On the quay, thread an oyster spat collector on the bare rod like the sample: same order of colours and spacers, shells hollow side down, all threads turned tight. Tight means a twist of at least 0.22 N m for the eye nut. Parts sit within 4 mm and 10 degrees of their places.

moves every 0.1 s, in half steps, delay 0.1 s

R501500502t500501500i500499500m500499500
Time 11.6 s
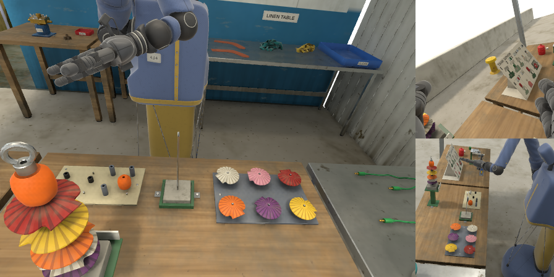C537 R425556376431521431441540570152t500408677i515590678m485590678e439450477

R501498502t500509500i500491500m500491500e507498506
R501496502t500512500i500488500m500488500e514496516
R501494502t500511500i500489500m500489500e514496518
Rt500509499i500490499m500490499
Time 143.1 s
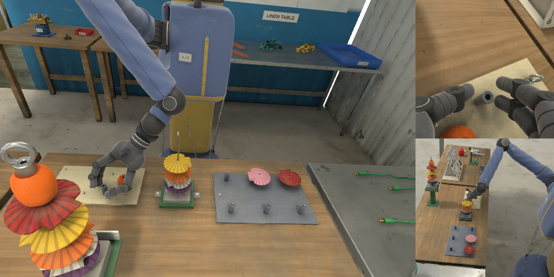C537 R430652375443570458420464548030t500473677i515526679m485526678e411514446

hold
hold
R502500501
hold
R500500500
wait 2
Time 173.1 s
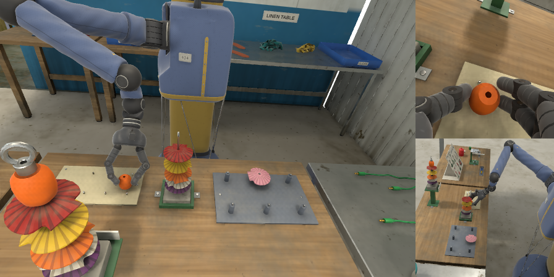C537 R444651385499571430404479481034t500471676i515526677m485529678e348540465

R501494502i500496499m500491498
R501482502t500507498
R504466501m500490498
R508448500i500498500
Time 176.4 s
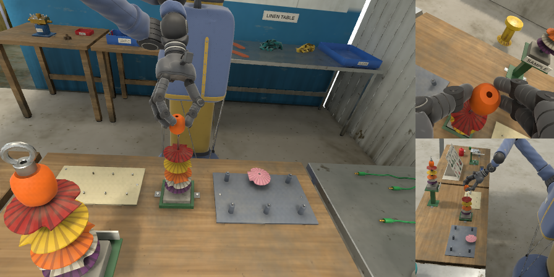C537 R489583379512570430410478463031t500472676i515522677m485529678e377501467

R507502512
R507504512498500501500
R504504509
R503506505
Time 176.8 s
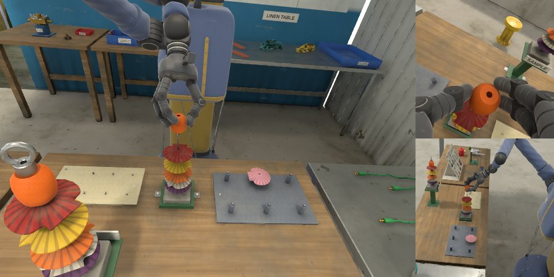C537 R490584381511569429410476463031t500472676i515522677m485529678e379500467

R503508503
R503508503m500489497
R501508502
R501510502
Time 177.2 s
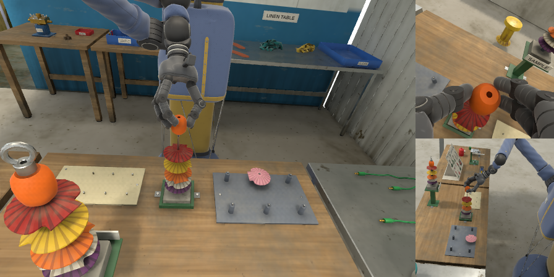C537 R490586381511569429410476463031t500472676i515522677m485529678e379500466

R501512502
R503512503
R503510503
R501510502
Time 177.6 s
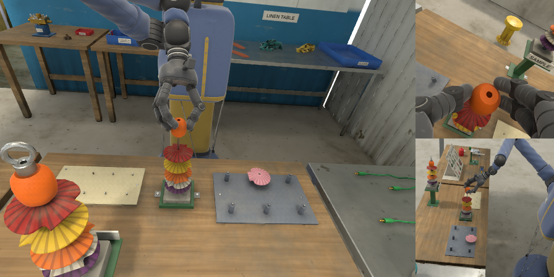C537 R490588381511569429410476463031t500472676i515522677m485529678e379501465

R501510502
hold
R503504503
hold
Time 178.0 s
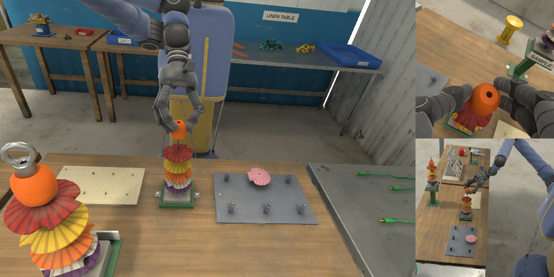C537 R490589381511569429410476463031t500472676i515522677m485529678e379502465

hold
hold
R501514502
R501528502e504508491
R501538502
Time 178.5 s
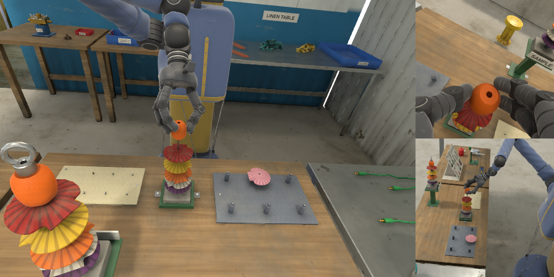C537 R490591381511570429410476463031t500472676i515522677m485529678e379503464

R501538502
R501532502
R501522502
R501512502
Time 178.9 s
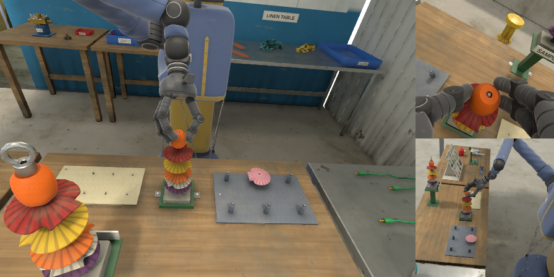C537 R490598381511569429410476463031t500472676i515522677m485529678e380506462

hold
hold
hold
Rt500503500i500499500m500494499
Rt500501500i500499500m500499500
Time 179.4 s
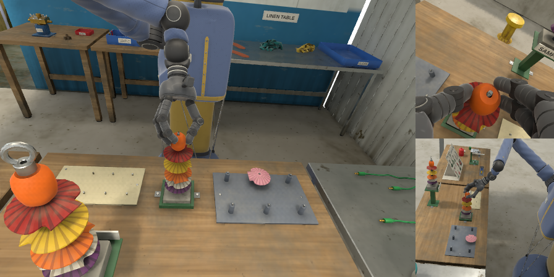C537 R490600381511569429410476463031t500472676i515522677m485529678e380506461

Rt500499500i500502500m500502500
Rt500498500i500503500m500503500
Rt500496500i500505500m500504500
Rt500492500i500511501m500507500
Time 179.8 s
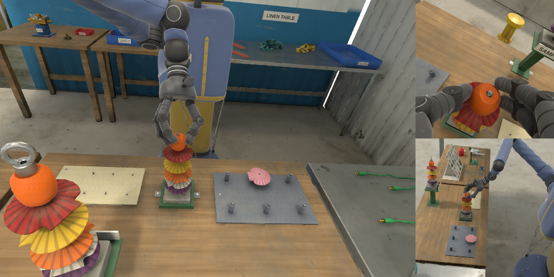C537 R490600381511569429410476463035t500470676i515524677m485532678e380506461

Rt500492500i500512501
hold
Ri500506500
Ri500503500
